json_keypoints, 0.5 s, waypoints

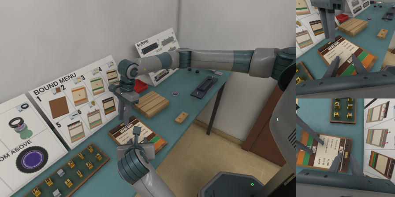R 732 -112 900, 17 22 -96, 81 -58 1, 34. L 637 -15 879, 19 -75 -64, -97 -24 0, 50. Base. Camera 489 380 1454, 17 -76 -63, -98 -18 -5
{"right": {"points": [711.7, -138.8, 1015.3, 709.6, -96.4, 899.9, 753.7, -127.7, 900.2]}, "left": {"points": [614.9, 74.7, 955.5, 603.3, -23.3, 878.8, 671.5, -6.4, 879.0]}, "base": [0.0, 0.0, 0.000]}

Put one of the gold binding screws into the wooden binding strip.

{"right": {"points": [553.8, -168.2, 1034.0, 533.7, -156.1, 913.3, 587.6, -159.7, 916.1]}, "base": [0.0, 0.1, 0.000]}
